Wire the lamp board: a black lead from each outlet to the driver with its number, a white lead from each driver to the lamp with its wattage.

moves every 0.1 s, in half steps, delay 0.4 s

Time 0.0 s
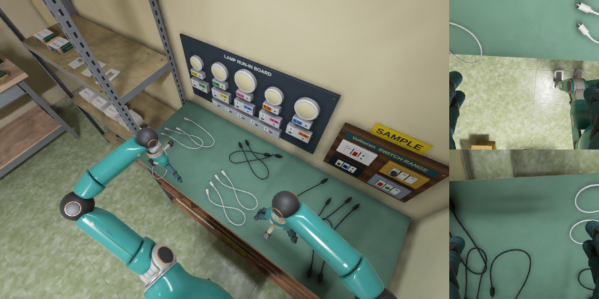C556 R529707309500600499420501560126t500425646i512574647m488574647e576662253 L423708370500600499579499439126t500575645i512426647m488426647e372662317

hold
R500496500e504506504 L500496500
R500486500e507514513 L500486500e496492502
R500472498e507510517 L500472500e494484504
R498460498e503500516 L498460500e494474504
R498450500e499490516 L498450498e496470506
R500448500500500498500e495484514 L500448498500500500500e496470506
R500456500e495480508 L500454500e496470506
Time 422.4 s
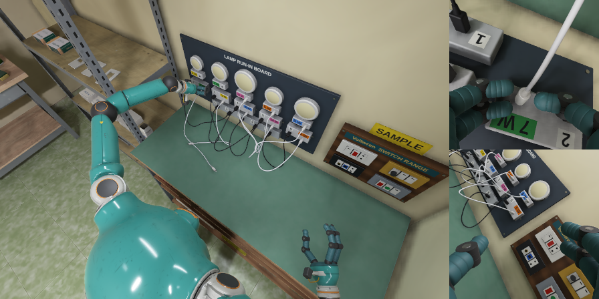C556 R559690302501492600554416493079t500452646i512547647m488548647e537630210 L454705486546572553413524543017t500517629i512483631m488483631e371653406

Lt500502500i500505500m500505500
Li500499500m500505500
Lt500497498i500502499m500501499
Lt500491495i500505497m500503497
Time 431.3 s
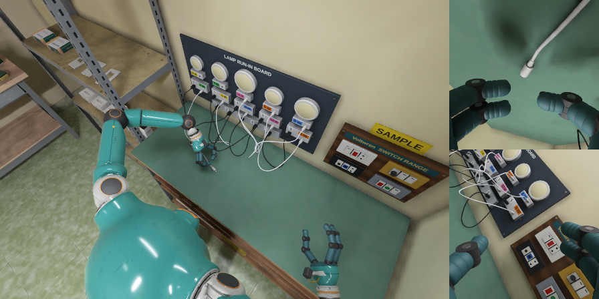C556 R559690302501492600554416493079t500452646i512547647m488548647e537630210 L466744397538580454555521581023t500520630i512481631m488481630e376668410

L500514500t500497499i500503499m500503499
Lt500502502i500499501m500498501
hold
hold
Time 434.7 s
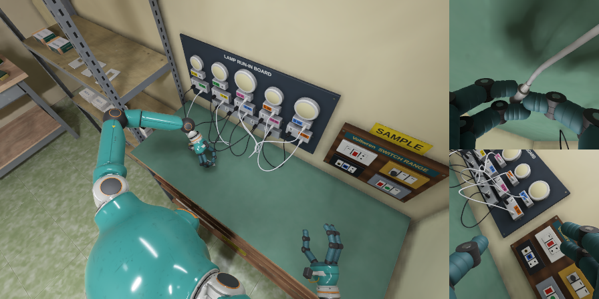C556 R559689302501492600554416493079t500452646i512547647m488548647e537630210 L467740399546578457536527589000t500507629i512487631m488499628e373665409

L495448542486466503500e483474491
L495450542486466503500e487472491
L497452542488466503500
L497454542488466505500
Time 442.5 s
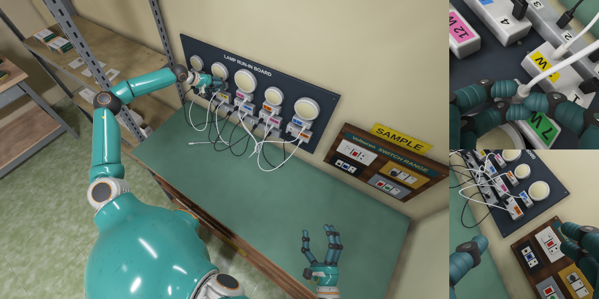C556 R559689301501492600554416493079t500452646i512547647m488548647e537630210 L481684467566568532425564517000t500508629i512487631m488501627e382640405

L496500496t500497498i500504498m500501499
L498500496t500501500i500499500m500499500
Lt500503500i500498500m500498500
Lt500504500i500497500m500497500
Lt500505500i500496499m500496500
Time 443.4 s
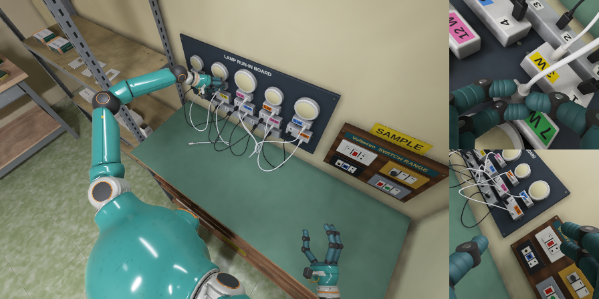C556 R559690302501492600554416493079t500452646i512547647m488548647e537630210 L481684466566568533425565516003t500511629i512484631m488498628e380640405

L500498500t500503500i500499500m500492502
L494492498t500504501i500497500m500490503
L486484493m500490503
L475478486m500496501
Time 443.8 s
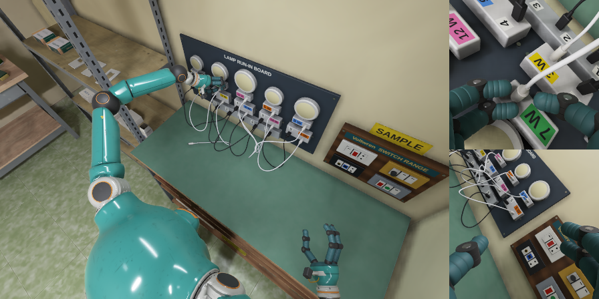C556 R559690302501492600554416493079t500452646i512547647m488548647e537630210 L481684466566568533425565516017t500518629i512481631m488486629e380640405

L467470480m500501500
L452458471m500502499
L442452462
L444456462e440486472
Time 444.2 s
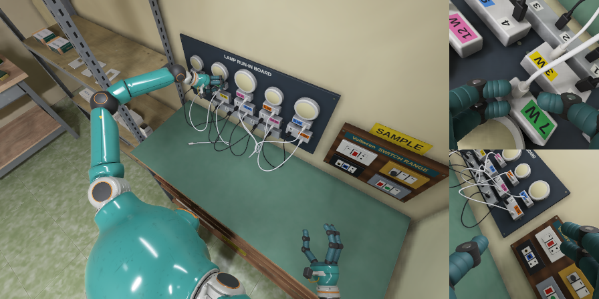C556 R559690302501492600554416493079t500452646i512547647m488548647e537630210 L479682465566568533425565516027t500522630i512479631m488477631e377638404

L456466467
L475480482
L492496495
hold
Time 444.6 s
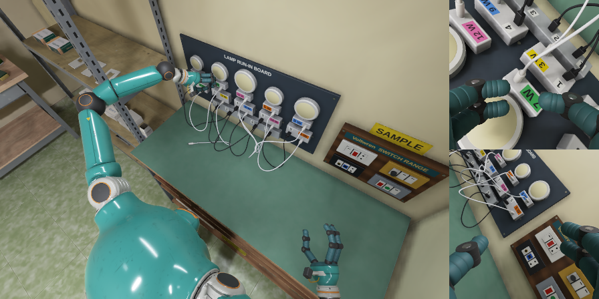C556 R559690302501492600554416493079t500452646i512547647m488548647e537630210 L468672458566568533426565516027t500522630i512479631m488478631e364636399

hold
L485504479500496502500
L469512458502492504500
L461528449503484508500
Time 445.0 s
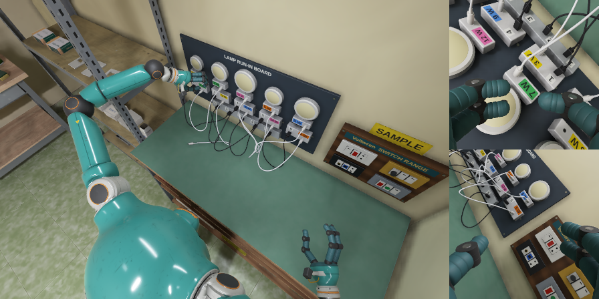C556 R559690302501492600554416493079t500452646i512547647m488548647e537630210 L463669455566568533425565516027t500522630i512479631m488479631e360635397

L463546449503476514500
L467558454503470516500
L469564458503468518500
L470568464501468518500
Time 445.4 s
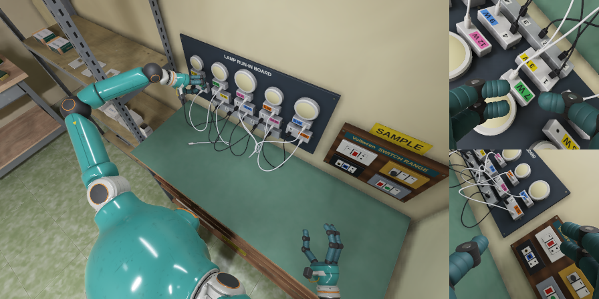C556 R559690302501492600554416493079t500452646i512547647m488548647e537630210 L459671449563569537423563513027t500522630i512479631m488479631e354636394

L472568468499468516500e522488507
L474566470499466516500e531490514
L476562472499466514500e537494519
L476564474497466514500e543496521
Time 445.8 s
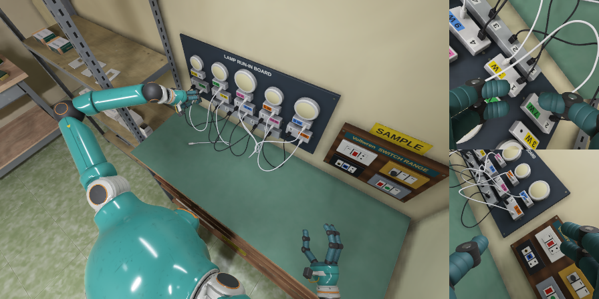C556 R559690302501492600554416493079t500452646i512547647m488548647e537630210 L450684439543575551415552497027t500522630i512479631m488479631e352637393

L476560474495466512500e551494519
L476560474495464512500
L476556476497464512500
L476556476497466510500
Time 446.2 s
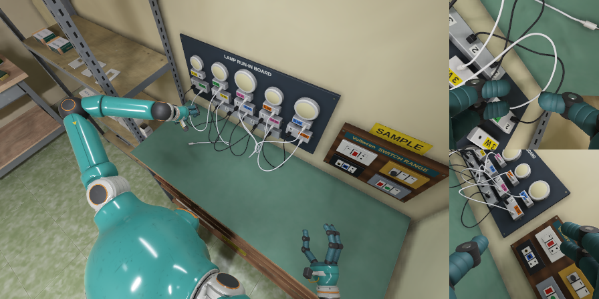C556 R559689302501492600554416493079t500452646i512547647m488548647e537630210 L444698433521578559413542475027t500522630i512479631m488479631e360635397

L476554476495466510500
L475552478495464510500
L477550480497464508500
L479548483497464508500e551512514
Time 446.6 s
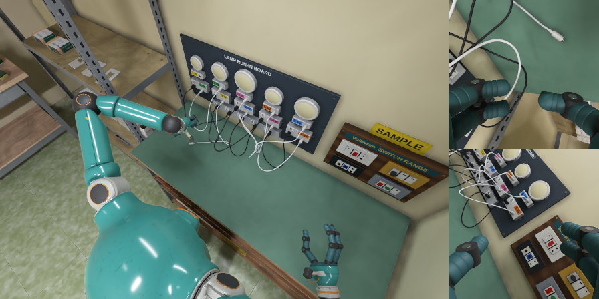C556 R559690302501492600554416493079t500452646i512547647m488548647e537630210 L438712428498581559420534451027t500522630i512479631m488479631e371636401

L481546485495464508500
L485544487495466508500
L487544489497466508500
L492540497498470506500
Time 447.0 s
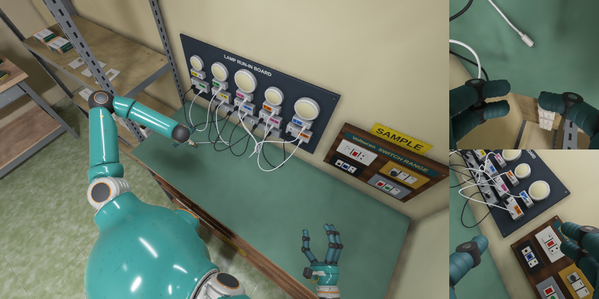C556 R559690302501492600554416493079t500452646i512547647m488548647e537630210 L432723423477581554434527430027t500522630i512479631m488479631e383639405

L500532504498478504500
L502518504
L500506500500498502500
hold
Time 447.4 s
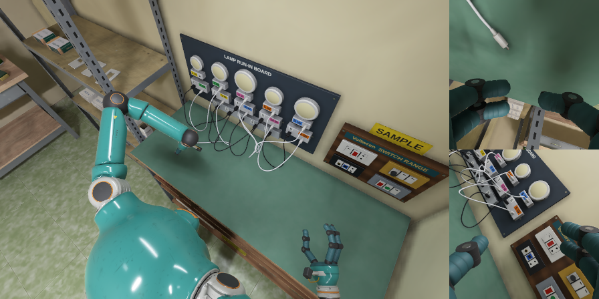C556 R559690302501492600554416493079t500452646i512547647m488548647e537630210 L428733420459580543453522415027t500522630i512479631m488479631e392644407

L500500500
L500504502
L500518504498502498500
L499536510
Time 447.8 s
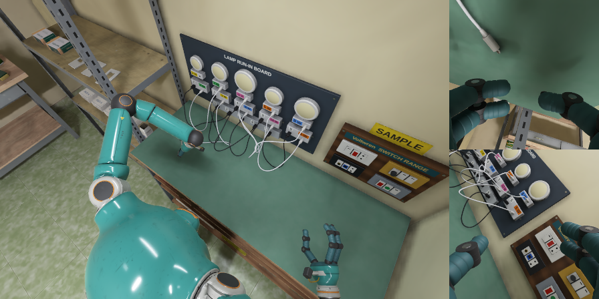C556 R559690302501492600554416493079t500452646i512547647m488548647e537630210 L428736421454580540459521411027t500522630i512479631m488479631e394646408

L500546530496506496500
L503546548494512494500e496520504
L510532557496512494500
L520516556498508496500
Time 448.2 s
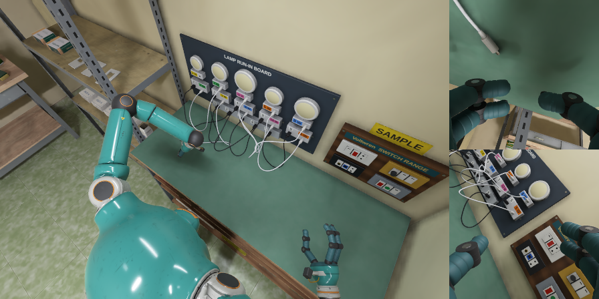C556 R559690302501492600554416493079t500452646i512547647m488548647e537630210 L428739421455580539458520411027t500522630i512479631m488479631e394648409

L521508544498504498500
L520504531t500501500i500499500m500499500
L511510515500502498500
L504518504
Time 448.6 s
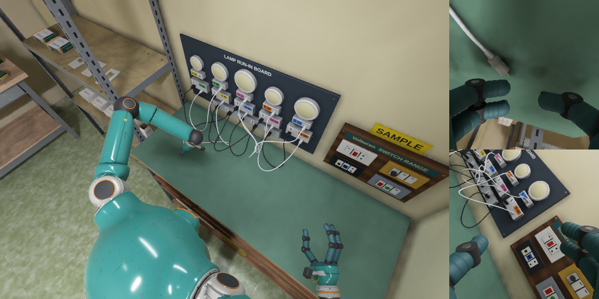C556 R559689302501492600554416493079t500452646i512547647m488548647e537630210 L430747432461583540453519414027t500522630i512479631m488479631e394652409

L500518500
L500514500
L500508500
hold
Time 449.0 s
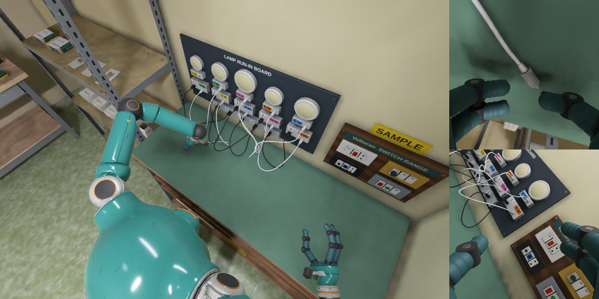C556 R559690302501492600554416493079t500452646i512547647m488548647e537630210 L433750437462584540452519414028t500523630i512478631m488478631e396655410

hold
hold
hold
L500504500502496504500
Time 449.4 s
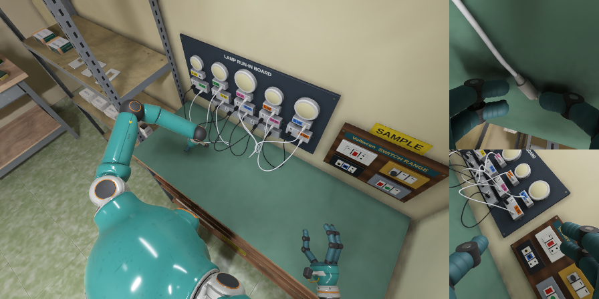C556 R559690302501492600554416493079t500452646i512547647m488548647e537630210 L433752437463584540452519414029t500523630i512478631m488478631e397656410

L500506500506492506500
L502508498506490506500
L502506498506490504500
hold
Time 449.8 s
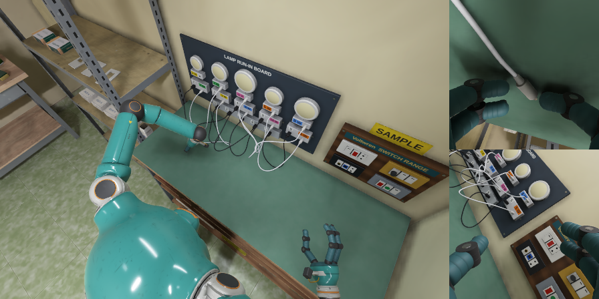C556 R559690302501492600554416493079t500452646i512547647m488548647e537630210 L433752437462584540452519414029t500523630i512478631m488478631e398656410

hold
L504504500500500500500t500496500i500505500m500504500
Lm500505500
Lt500496501i500505500m500505500
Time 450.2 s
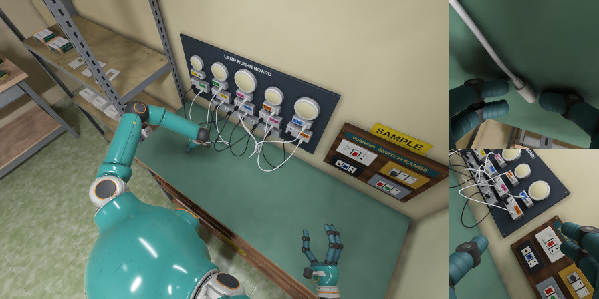C556 R559690302501492600554416493079t500452646i512547647m488548647e537630210 L433753437456580540457521412028t500523629i512478631m488478631e401658410

Lt500497501i500505500m500505500
Lt500497500i500505500m500505500
Lt500497500i500501500m500505500
Lt500502500m500505500
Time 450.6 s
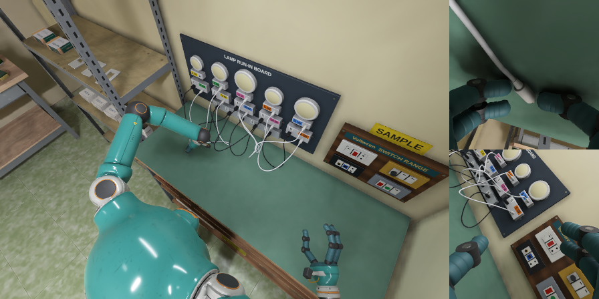C556 R559690301501492600554416493079t500452646i512547647m488548647e537630210 L433753437455580540457520412022t500520629i512482631m488481631e402658410

Li500499500m500505500
Lm500505500
Lm500505500
Lm500505500
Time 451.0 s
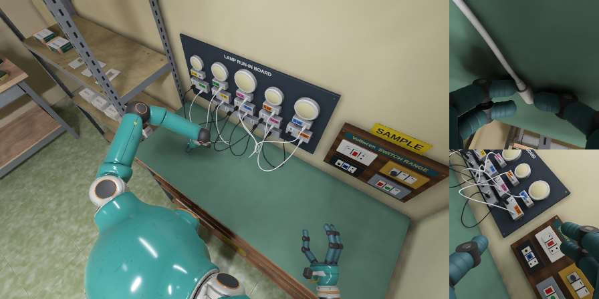C556 R559690302501492600554416493079t500452646i512547647m488548647e537630210 L433753437456580540458521412014t500517630i512485631m488487631e402658410

Lt500496499i500502499m500502498
Lt500491497i500507498m500505497
Lt500486493i500511495m500508494
hold
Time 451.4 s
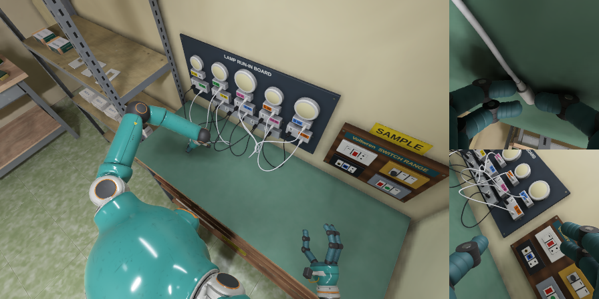C556 R559690302501492600554416493079t500452646i512547647m488548647e537630210 L433753437456580540458521412013t500519629i512485630m488492631e402658410

Lt500492497i500508497m500505498
Lt500492497i500510496m500503500
Lt500491496i500511496m500503500
Lt500490495i500512495m500504499
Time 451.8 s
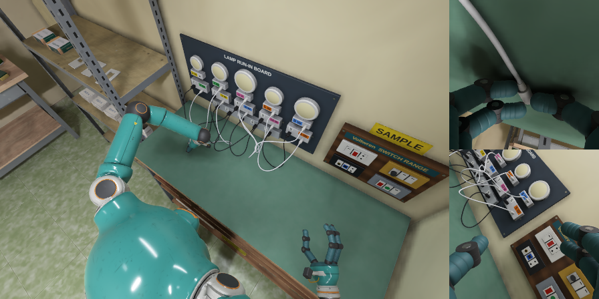C556 R559690302501492600554416493079t500452646i512547647m488548647e537630210 L433754437456580540458521412001t500512627i512488629m488499627e402658410

Li500514494m500505498
Lt500489494
hold
hold
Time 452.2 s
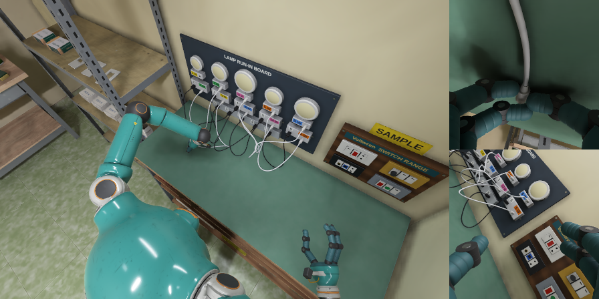C556 R559690301501492600554416493079t500452646i512547647m488548647e537630210 L433753437456580540457521412000t500511628i512487630m488502627e402658410

hold
L492502493
L485498483
L480494471500502500500t500489493i500516492m500505497e486482499
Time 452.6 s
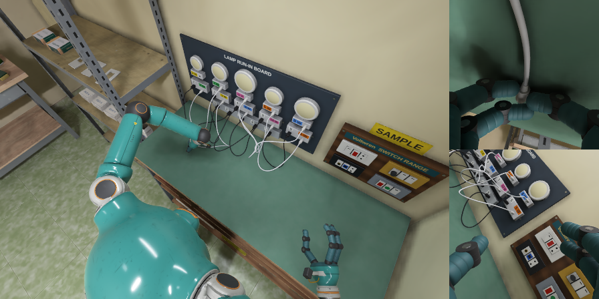C556 R559690301501492600554416493079t500452646i512547647m488548647e537630210 L433753437456580540457521412000t500511628i512487631m488503627e402658410

L479486460500506498500t500490494i500515493
L482472445498516496500t500493496i500512494m500502499
L486460435499524492500t500495497i500510495m500499500
L496452438499530490500
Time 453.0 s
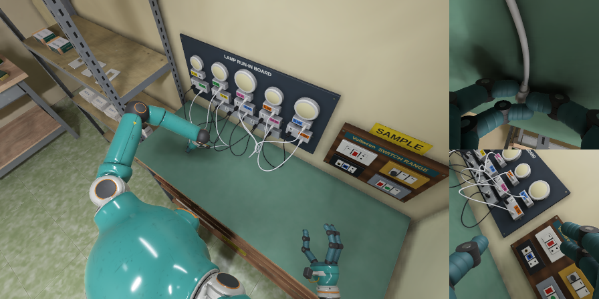C556 R559690302501492600554416493079t500452646i512547647m488548647e537630210 L431753434456580540457521412000t500510629i512487631m488502628e400656410

L508448446499534490500m500500499
L515444459499534490500
L520442469497534490500e457460485
L523444482497534490500e455460481
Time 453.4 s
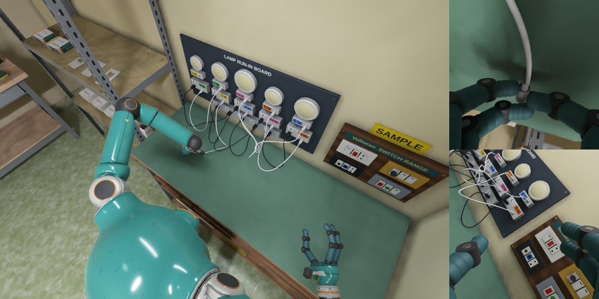C556 R559689302501492600554416493079t500452646i512547647m488548647e537630210 L428746422466582546446523419000t500511630i512488632m488502628e390649409

L525444492495534490500m500501500
L524442504495536492500
L523440516494536494500
L522442528494534496500
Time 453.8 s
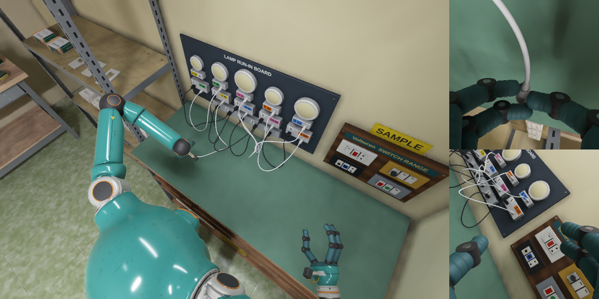C556 R559689302501492600554416493079t500452646i512547647m488548647e537630210 L432733414486585551429527435000t500511630i512488631m488501628e380641405

L523440538494536496500
L519440551494536498500
L516440563496536500500
L511442575498536502500
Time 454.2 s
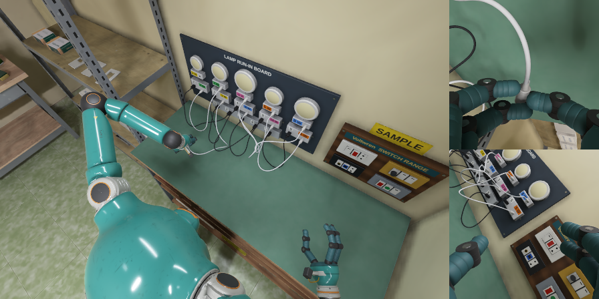C556 R559690302501492600554416493079t500452646i512547647m488548647e537630210 L438720416505587549416530455000t500511630i512488631m488501628e367637400

L506446585498536506500
L502450590499534508500t500494496m500502499e504492498
L498454594501532508500t500492495i500511494m500503498e514490503
L495460598503530508500t500493496i500510495m500502499
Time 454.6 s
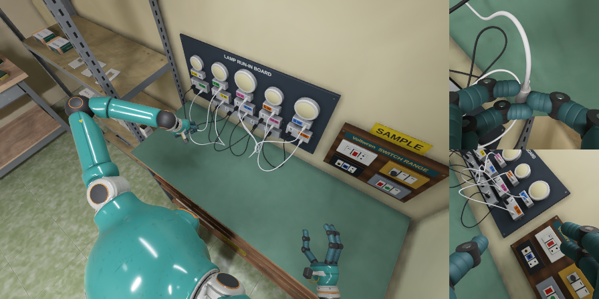C556 R559690302501492600554416493079t500452646i512547647m488548647e537630210 L442707428519589542407530478000t500511630i512488631m488502628e358637396

L493466598505528508500t500494496i500509495m500501499
L491474598507526511500
L491476596507524511500
L498482582508522507500
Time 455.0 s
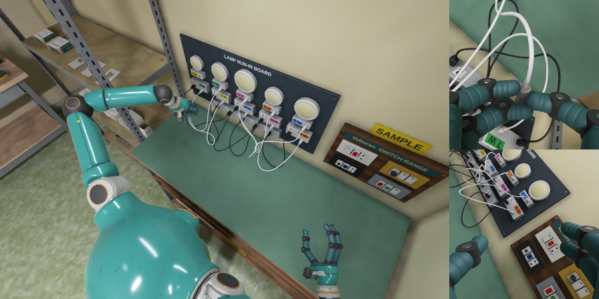C556 R559689302501492600554416493079t500452646i512547647m488548647e537630210 L443696448524590536403525502000t500511630i512488631m488502628e361635397

L504488564508518505500
L504494536
L501498512502502502500
hold
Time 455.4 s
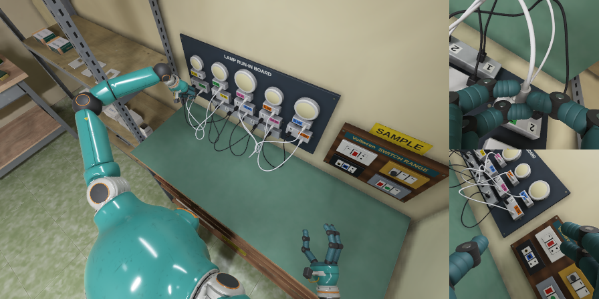C556 R559690302501492600554416493079t500452646i512547647m488548647e537630210 L442691469525591534404518521000t500511630i512489631m488502628e370636401

L500500498502500500500
hold
hold
hold
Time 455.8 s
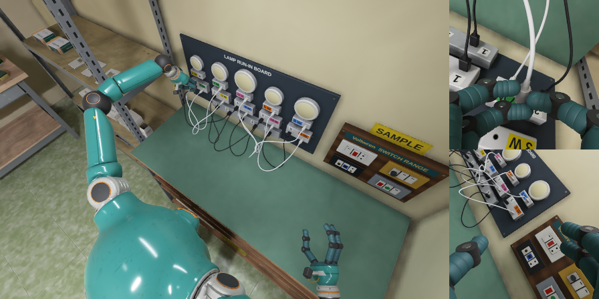C556 R559690302501492600554416493079t500452646i512547647m488548647e537630210 L443689475525590535405516528000t500511630i512488631m488502628e374637403

L507490511502510500500
L515480521502518500500e524498504
L520478525502520498500e534496506
L522478530504518498500e537504511
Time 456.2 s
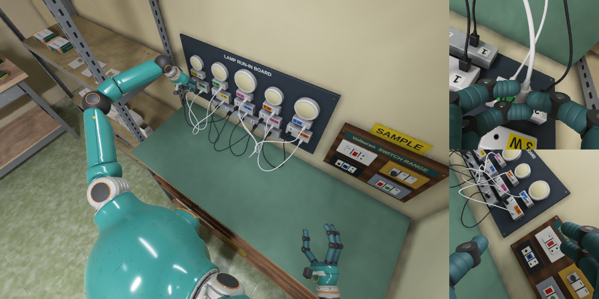C556 R559690302501492600554416493079t500452646i512547647m488548647e537630210 L443690475525590536405516528000t500511630i512488631m488502628e373637402

L520482527504514500500
L516492523502508500500
L513496517502504500500
L509498513502504500500
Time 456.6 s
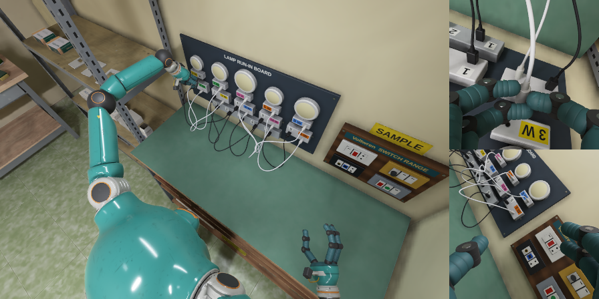C556 R559689302501492600554416493079t500452646i512547647m488548647e537630210 L447685481531589534410516541000t500511630i512489631m488502628e380637404

hold
L502500502
hold
hold
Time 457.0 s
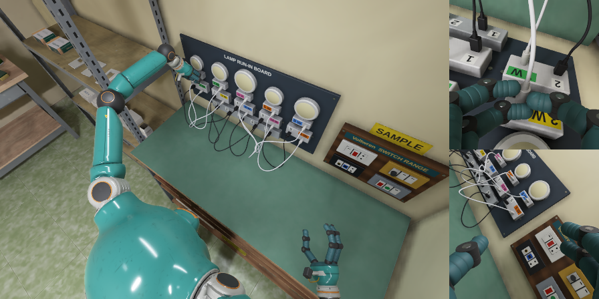C556 R559690302501492600554416493079t500452646i512547647m488548647e537630210 L450684485533589533413515546000t500511630i512488631m488502628e386639405

L502500502
L504500504t500495497i500508496m500501500
L506500504m500499500
L504500506
L504500506m500500499
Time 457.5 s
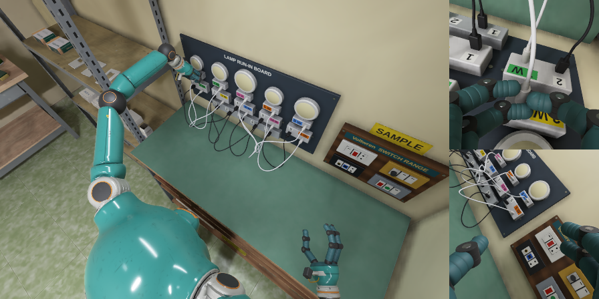C556 R559690302501492600554416493079t500452646i512547647m488548647e537630210 L450684485533588533413515546000t500511630i512489631m488502628e387639406

L506500506t500494496i500509495
L506500506504500496500m500502499
L506500506509500493500t500493496
L504500506511500491500t500492495i500510495m500503499
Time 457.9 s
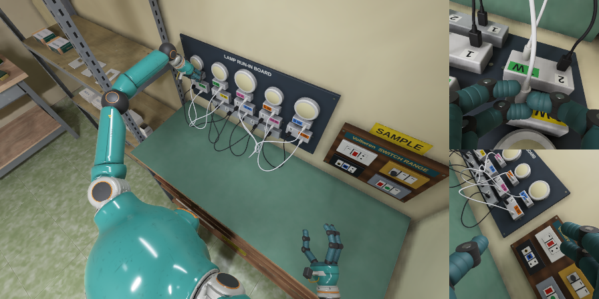C556 R559690302501492600554416493079t500452646i512547647m488548647e537630210 L451684486533588533413515546000t500511630i512489631m488501628e389640406

L506500506511502491500i500510495
L507500509511502491500t500491494m500503498
L510498507509500491500i500511495m500503498
L508498505507500492500
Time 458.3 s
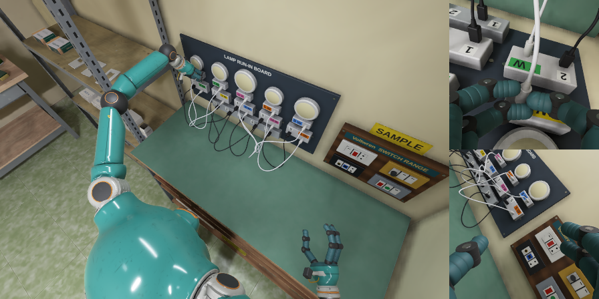C556 R559690302501492600554416493079t500452646i512547647m488548647e537630210 L452684487536585537413517547000t500511630i512489631m488502628e386640406

hold
hold
L510494505t500489493i500512494m500504498
L512492505t500487492i500513493m500506497
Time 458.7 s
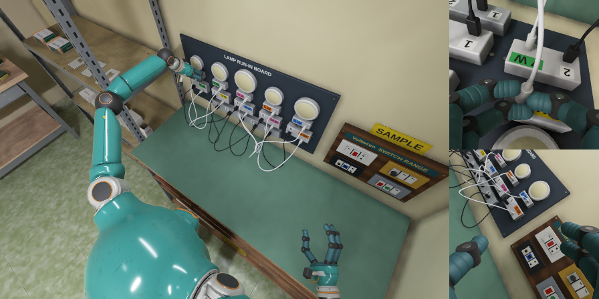C556 R559689302501492600554416493079t500452646i512547647m488548647e537630210 L453684488541581542415519549000t500511630i512490631m488502628e382641405

L514494507t500487491m500506496
L514494507t500486491
L513496509
L515496511
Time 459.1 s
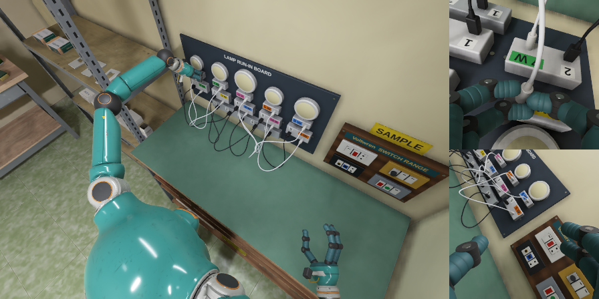C556 R559689301501492600554416493079t500452646i512547647m488548647e537630210 L453684488541581542415519549000t500511630i512490631m488503628e382641406

hold
hold
hold
hold
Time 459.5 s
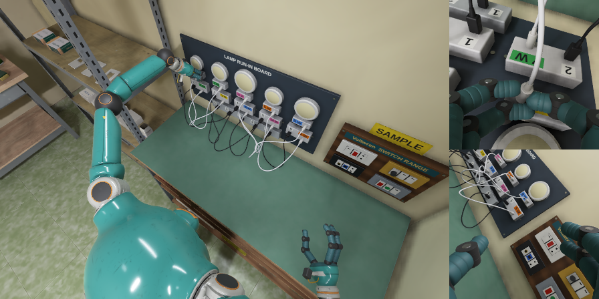C556 R559689301501492600553416493079t500452646i512547647m488548647e537630210 L453683489542581542415519549000t500511630i512490631m488504628e383641406

L510500505t500488492i500512494
L504502500t500494497i500506498m500502499
L500502498504494496500t500501500i500500499m500499500e481490491
L498502496509490491500t500502500i500498500m500498500
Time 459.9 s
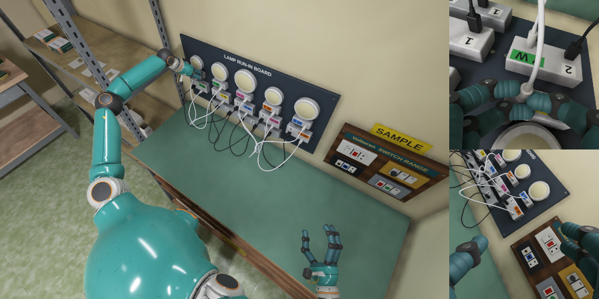C556 R558689301501492600553416493079t500452646i512547647m488548647e537630210 L453683489542581542415519549000t500511630i512490631m488504628e383641406

L496502496511488489500t500503500i500497500m500496500
L492504495511488489500t500504500i500496500m500496500
Lt500508500i500492500m500488501
Lt500504500m500485502
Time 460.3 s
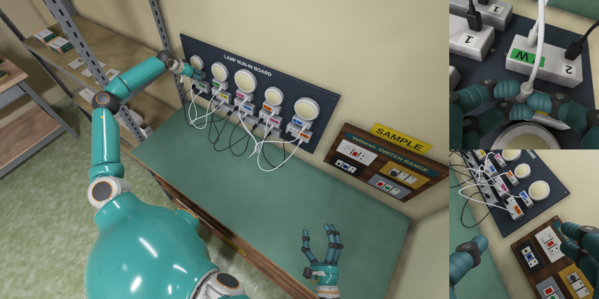C556 R559690302501492600554416493079t500452646i512547647m488548647e537630210 L453683488543577547414520546000t500512630i512489631m488503628e378640405

L502500498500500500500i500497500m500486502
Li500501499
L500500500m500495501
hold
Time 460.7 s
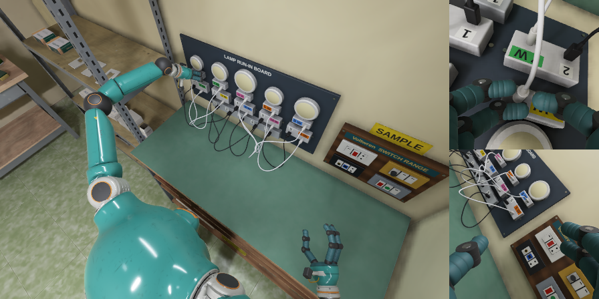C556 R559690302501492600554416493079t500452646i512547647m488548647e537630210 L452684488544572553412523543015t500519630i512482631m488492629e373639403

Li500501500
L502500498t500495500i500504500m500504500
Lt500494500i500505500m500505500
Li500505500m500505500
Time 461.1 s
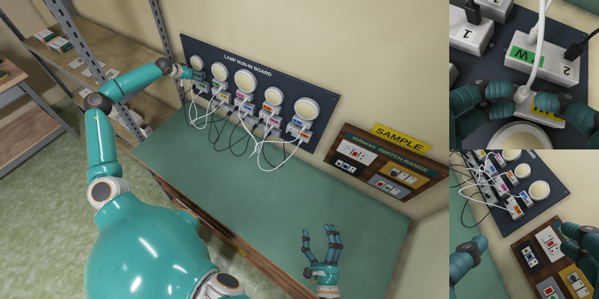C556 R559690302501492600554416493079t500452646i512547647m488548647e537630210 L452684488544572553412523542018t500518630i512482630m488483631e373639403

Lt500496500i500505500m500505500
Lt500497500i500505500m500505500
Lt500502500i500502500m500500499
Lt500497497i500503498m500504498
Lt500491493i500506495m500507495
